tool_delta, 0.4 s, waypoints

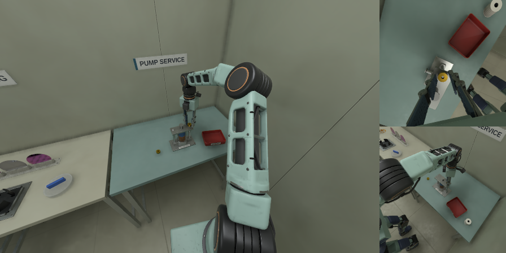R -1 520 625, 1 100 0, 88 -1 -47, 37. Base. Camera 691, 0 66 75, 100 0 0

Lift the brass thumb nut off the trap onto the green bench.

R501500499500499604500 B500500500
